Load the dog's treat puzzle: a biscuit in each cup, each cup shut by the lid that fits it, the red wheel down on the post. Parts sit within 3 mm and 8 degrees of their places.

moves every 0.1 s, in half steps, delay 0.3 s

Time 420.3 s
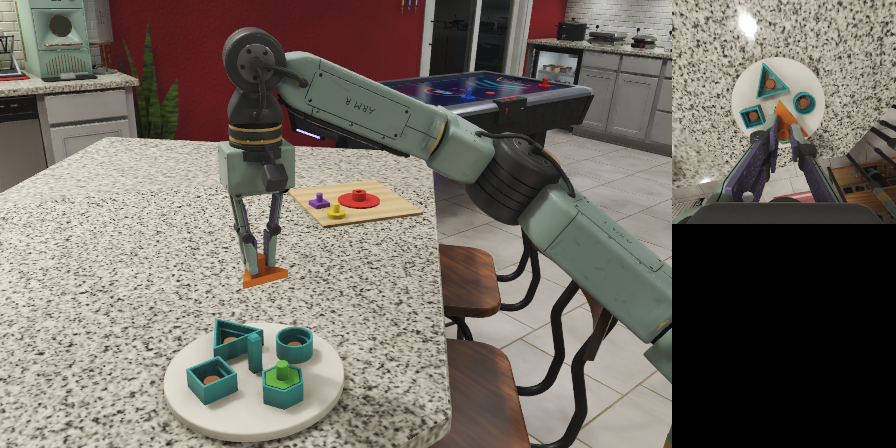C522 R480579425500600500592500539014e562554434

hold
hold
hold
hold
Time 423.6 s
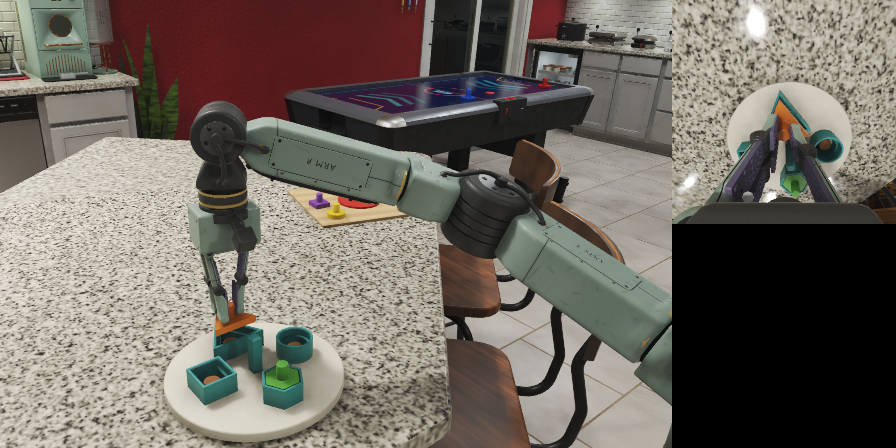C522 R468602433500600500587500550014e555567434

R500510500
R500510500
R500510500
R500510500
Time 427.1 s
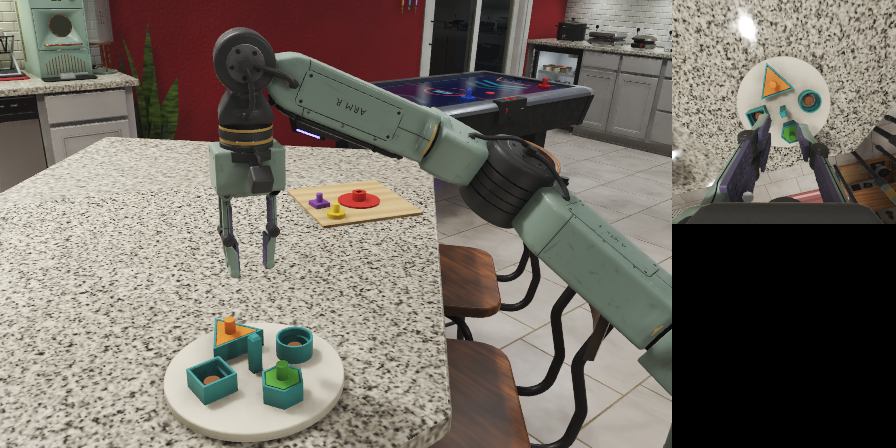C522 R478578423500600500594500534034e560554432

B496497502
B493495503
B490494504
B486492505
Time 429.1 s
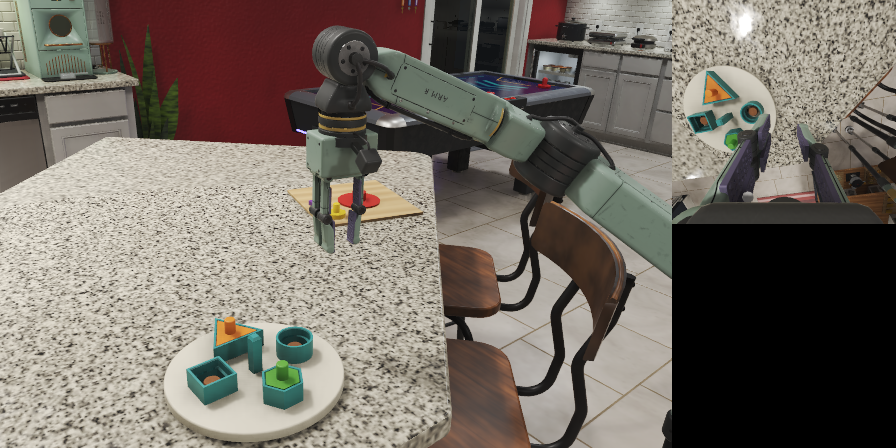C522 R510579447500600500588500547034e590554467

B445465522
B444464522
B443463523
B441461524
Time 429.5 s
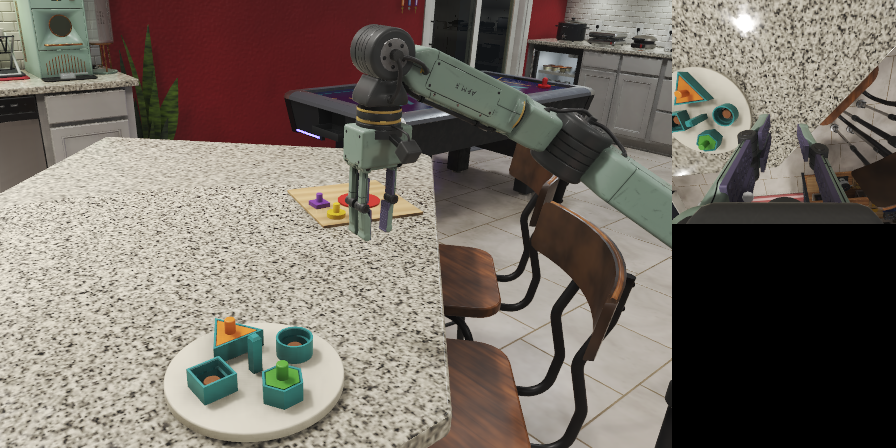C522 R523579458500600500585500553034e602554484

B441461524
B440461524
B439460524
B437459525
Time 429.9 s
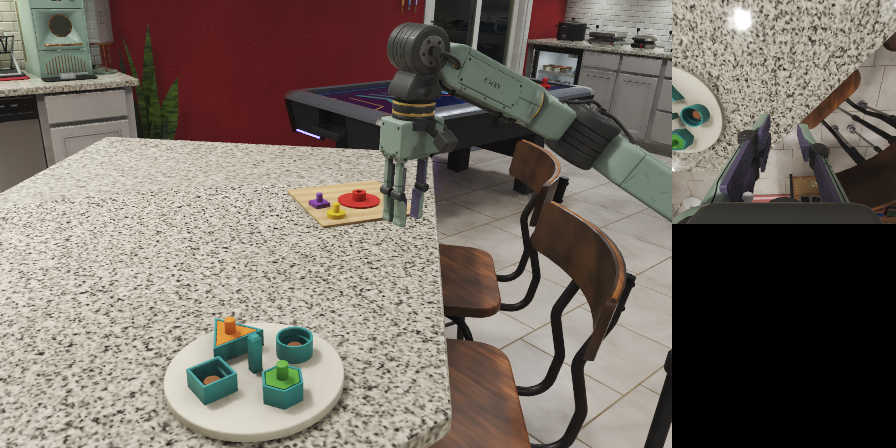C522 R535579471500600500582500558034e610554498

B436459525
B437459525
B437459525
B436458525
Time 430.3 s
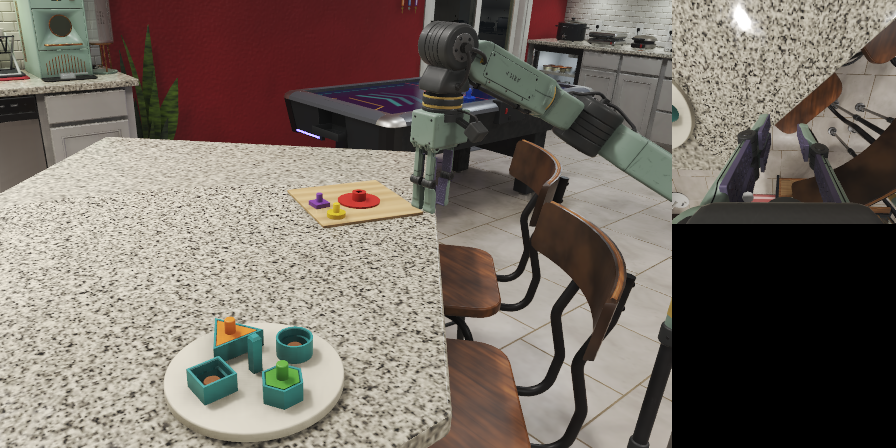C522 R550579489500600500576500564034e624554525

B435458525
B435458526
B436459526
B437459525
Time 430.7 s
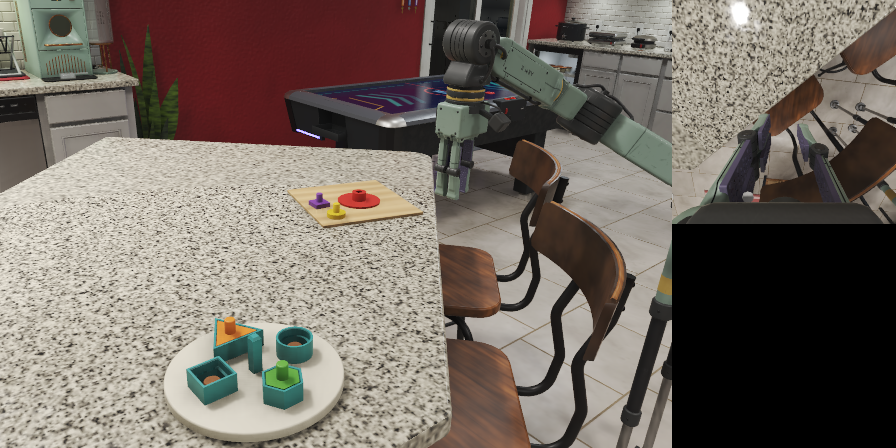C522 R562579506500600500571500570034e633554548

B437458525
B437458525
B438460525
B438460525
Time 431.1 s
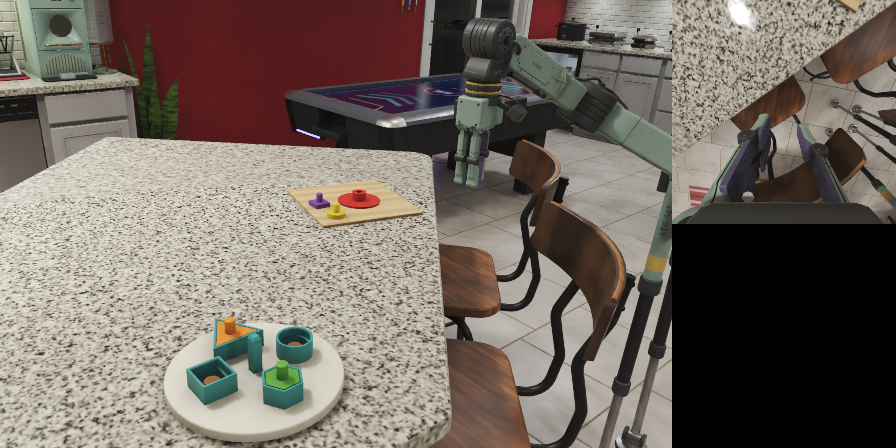C522 R573579524500600500566500575034e641554572

B440462524
B442462523
B444463522
B444463522
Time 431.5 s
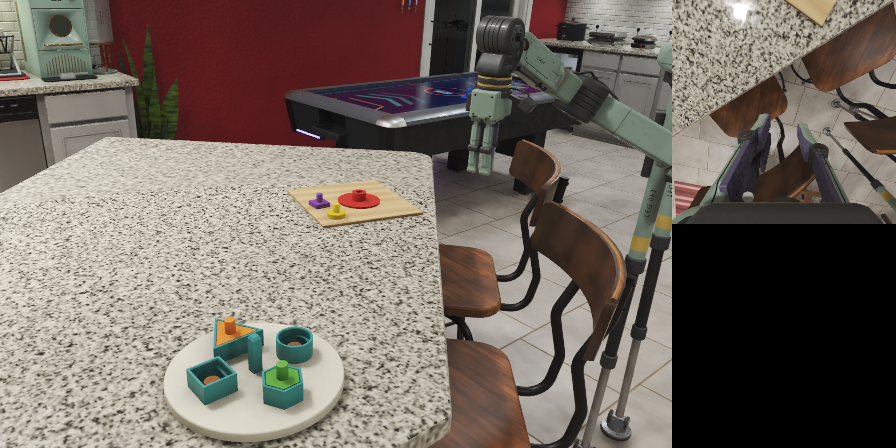C522 R582579540500600500561500580034e646554589

B445465522
B448467521
B450468520
B451469519
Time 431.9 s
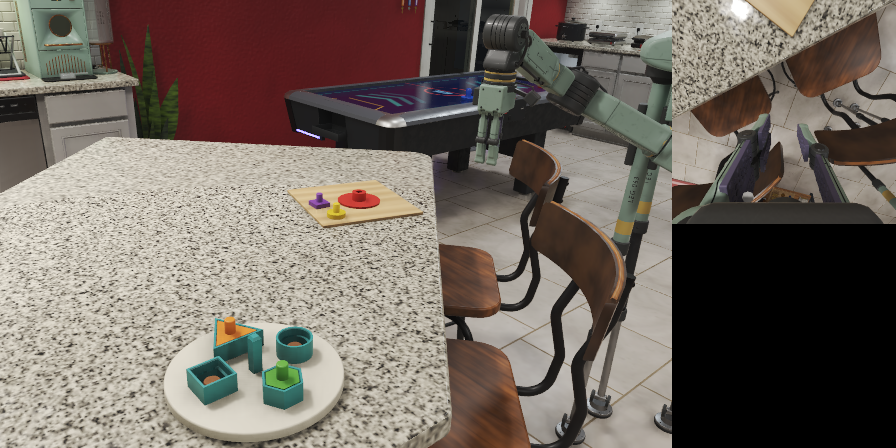C522 R589579558500600500555500584034e649554611

B453470518
B456471517
B458473517
B459474517
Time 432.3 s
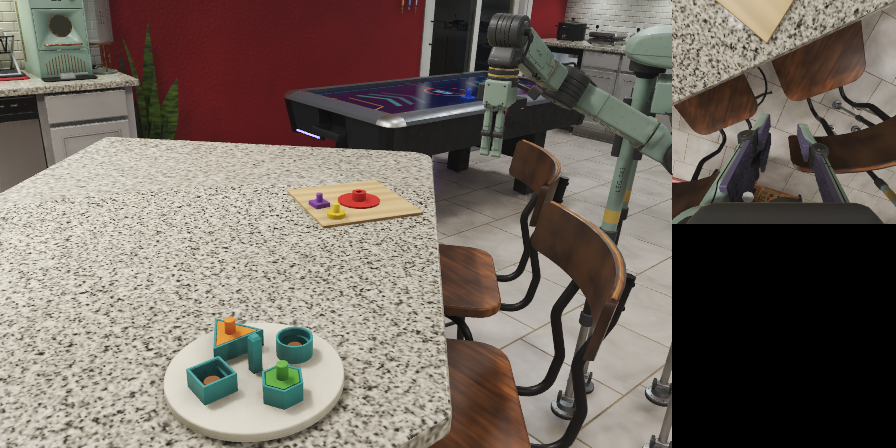C522 R596579576500600500549500587034e652554635

B462476515
B464477514
B467479513
B470481512
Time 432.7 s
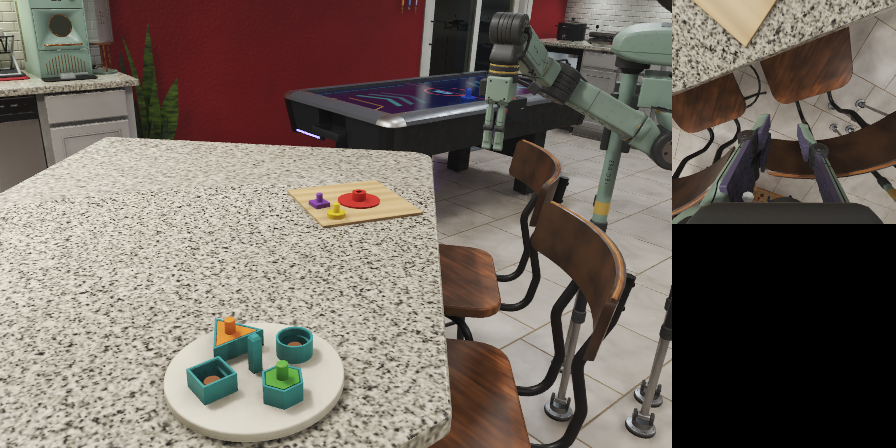C522 R599579588500600500545500589034e653554651

B472482511
B475484510
B478486509
B481488507
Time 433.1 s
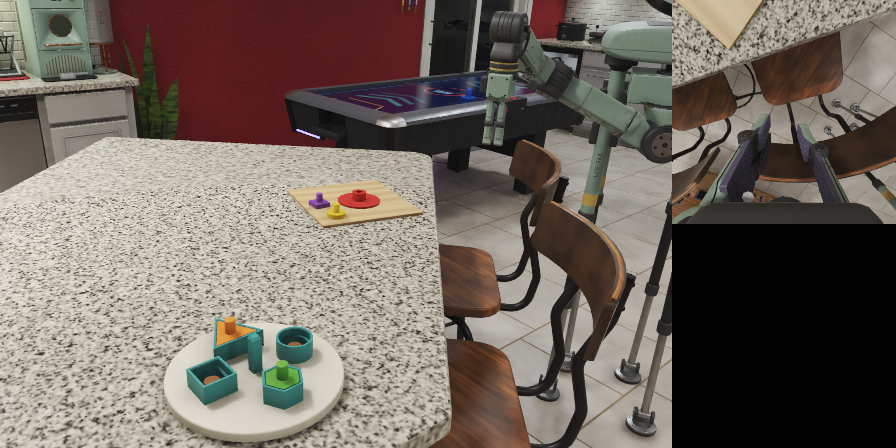C522 R602579598500600500542500591034e653554663

B484490506
B487492505
B490494504
B493496503
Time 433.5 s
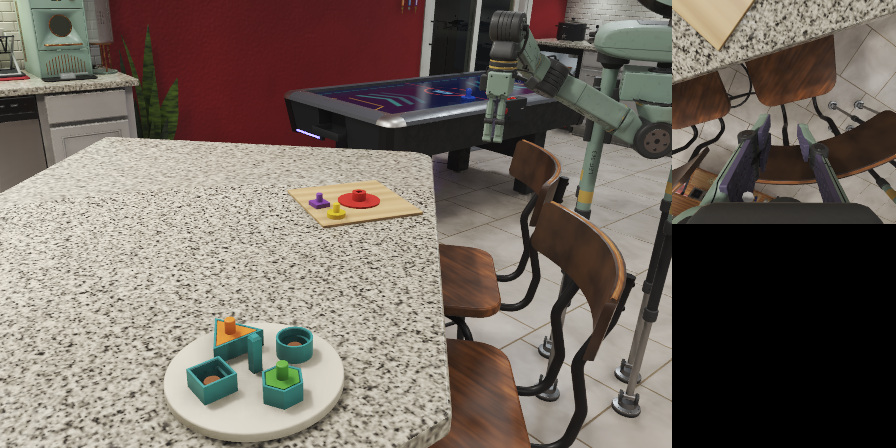C522 R603579604500600500540500592034e653554669

B496498502
hold
hold
hold
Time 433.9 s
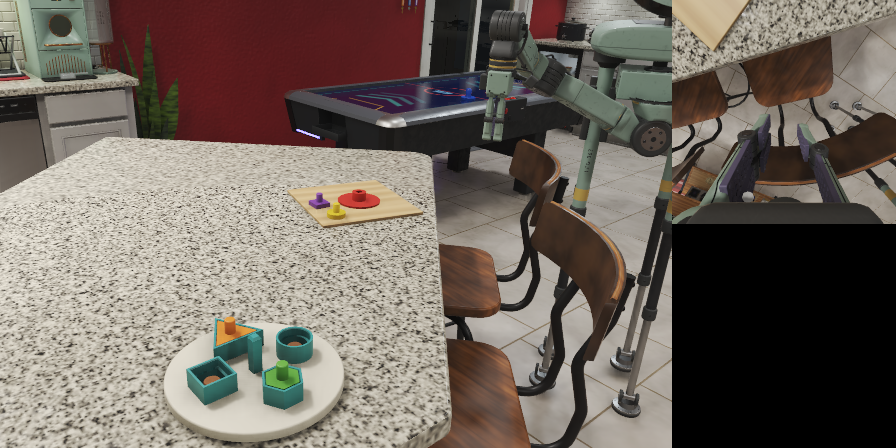C522 R604579607500600500539500592034e653554673

hold
B501497499
B502493498
B503489497
B504486496
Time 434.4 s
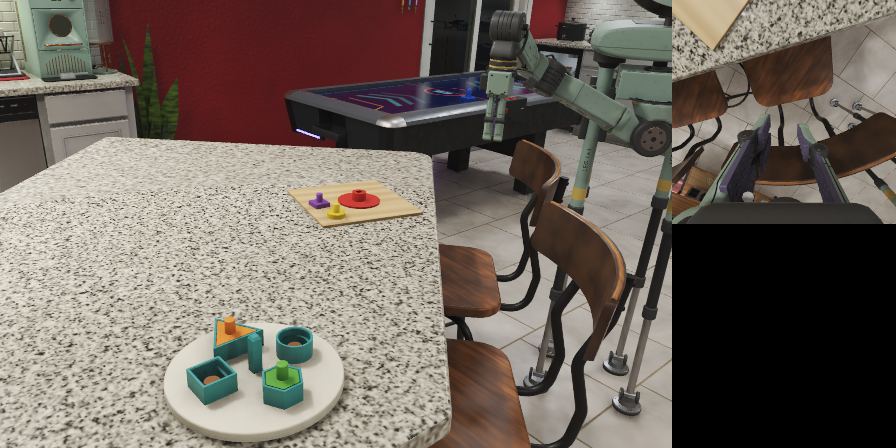C522 R604579607500600500539500592034e653554673

B505482494
B506479493
B507475492
B508472491
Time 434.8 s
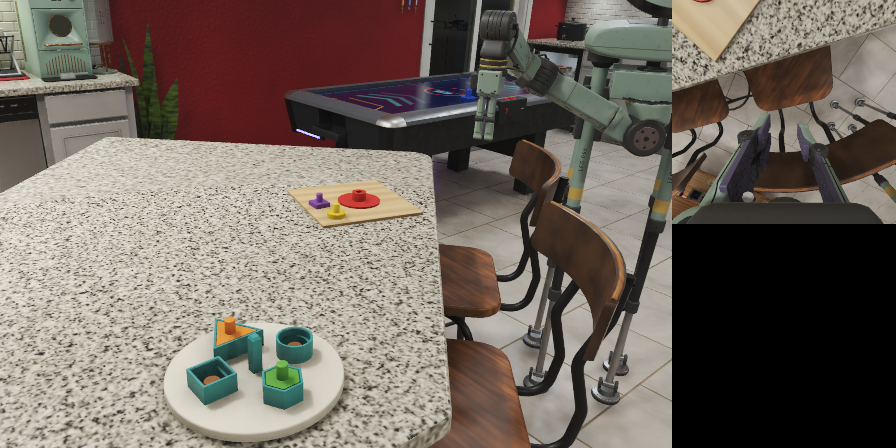C522 R597579609500600500540500592034e648554675

B509469490
B510467490
B510465489
B510463488
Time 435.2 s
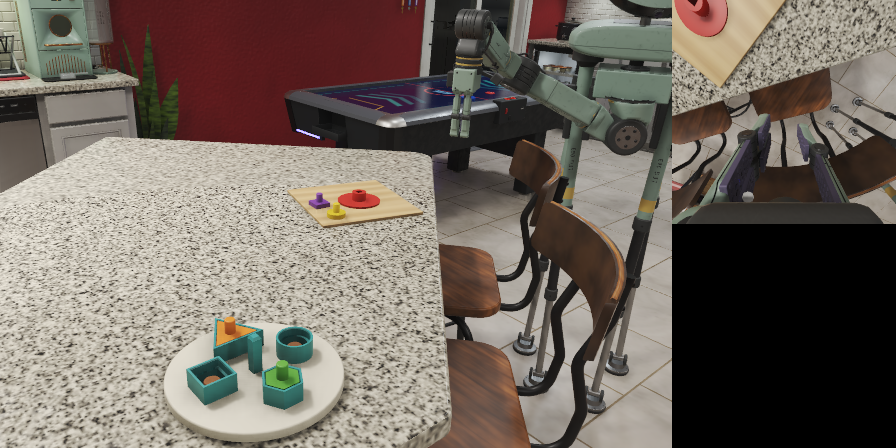C522 R580579616500600500542500591034e632554680

B511461487
B512459487
B512458487
B512457486
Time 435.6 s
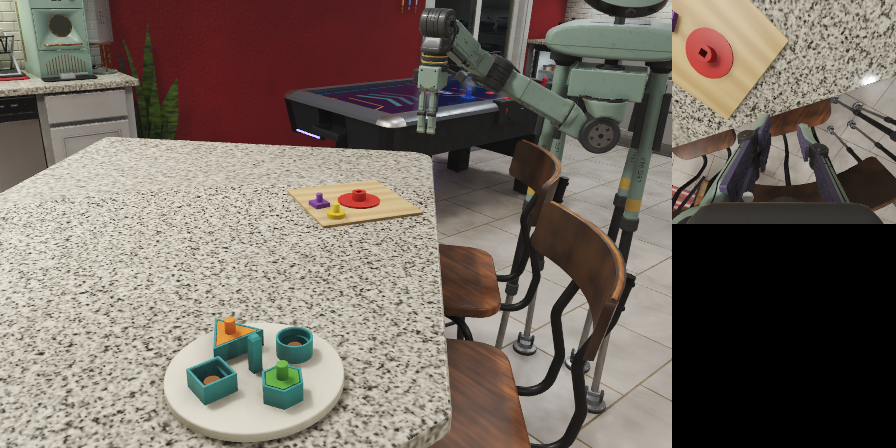C522 R563579623500600500545500589034e619554685

B513456486
B513454485
B513455485
B513455486
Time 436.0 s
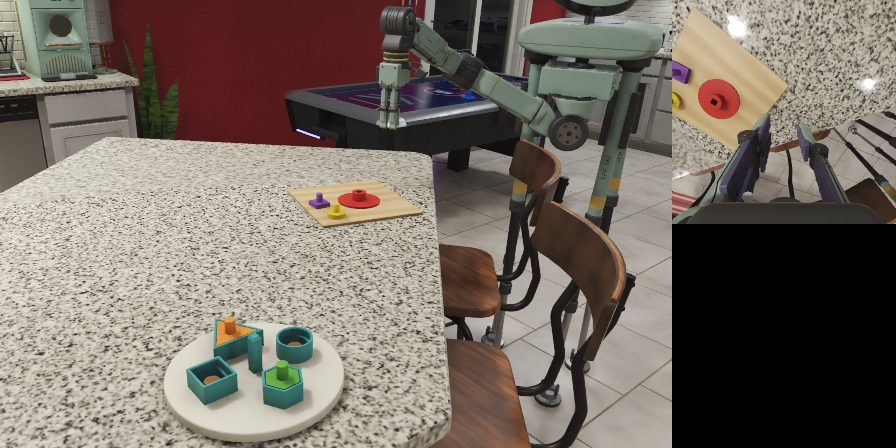C522 R540579634500600500549500587034e599554693

B513456486
B512457486
B512458486
B511461488
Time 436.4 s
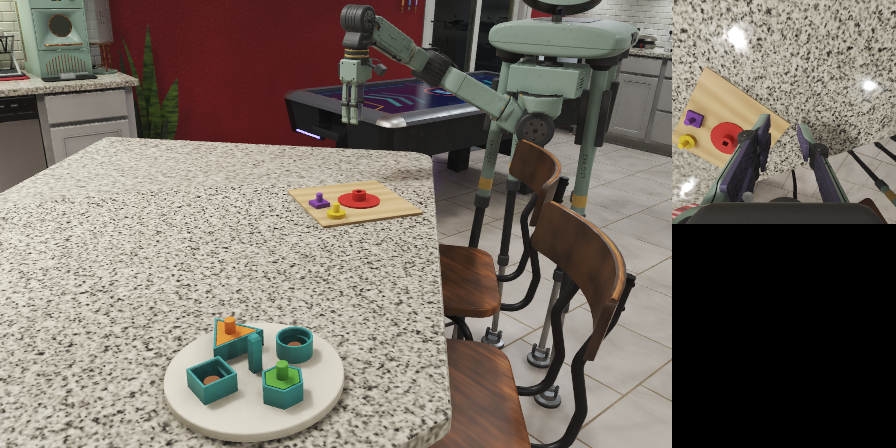C522 R516579646500600500552500585034e577554702

B511462488
B511464488
B510467489
B509469491
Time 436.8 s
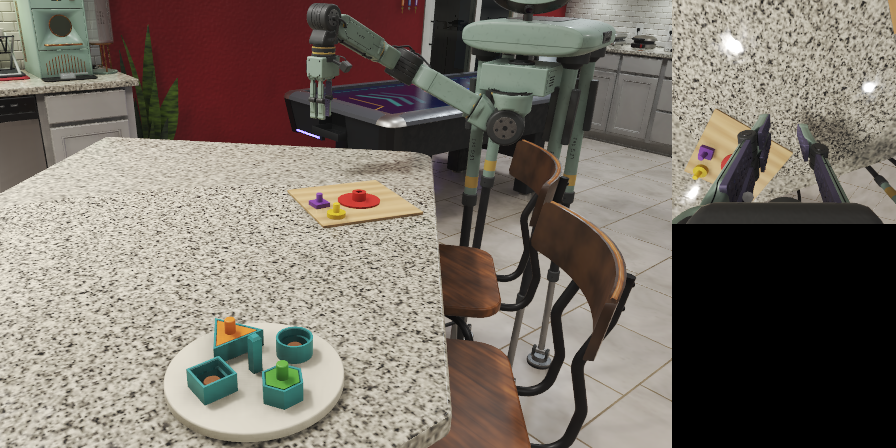C522 R492579659500600500556500583034e553554715

B508471491
B507475492
B506478493
B505482494
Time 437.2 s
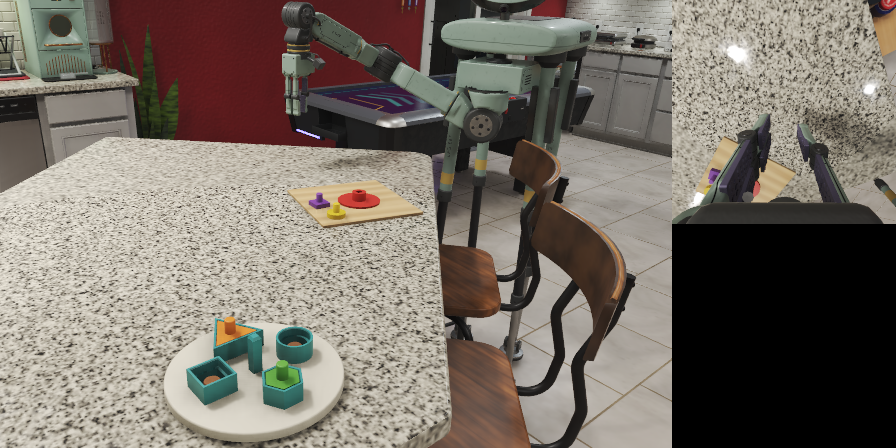C522 R478579668500600500558500581034e542554721

B504485495
B504489496
B503493498
hold
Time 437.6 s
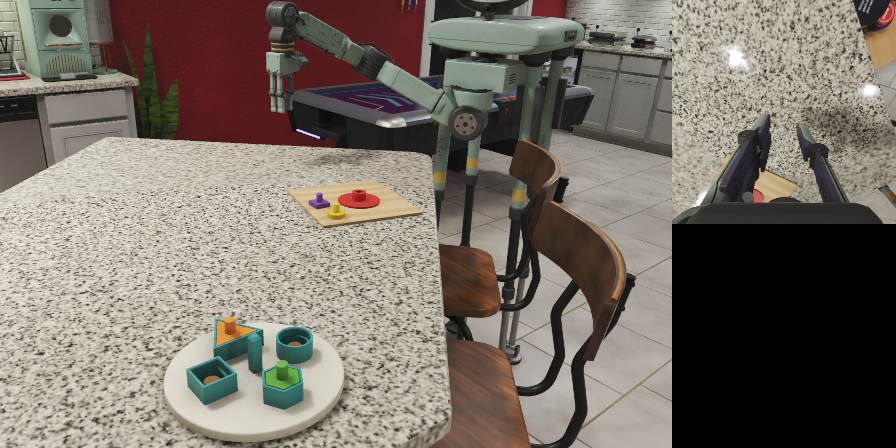C522 R466579676500600500560500580034e531554728

hold
hold
hold
hold
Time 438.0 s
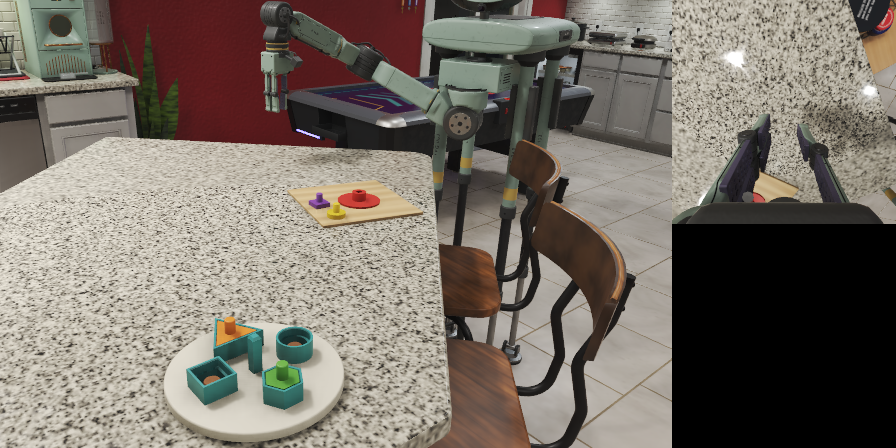C522 R464579677500600500561500580034e529554729

hold
R508502482
R514508460
R523514433500504500500
R530518413500510500500
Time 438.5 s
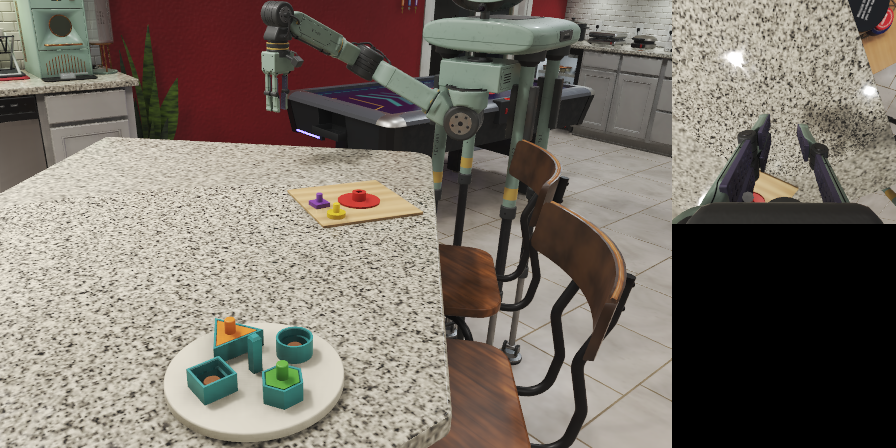C522 R465579676500600500561500580034e529554728

R535518403500514500500
R536520400500516500500
R536522400500516500500
R537522397499514498500
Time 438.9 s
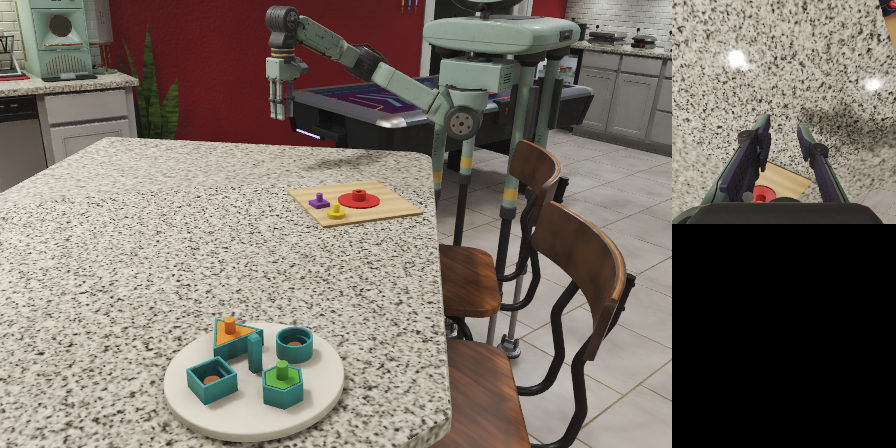C522 R470582661500600500564500577034e527555724

R535520398497514499500
R534520401498514501500
R536520400500516500500
R536520400500516500500
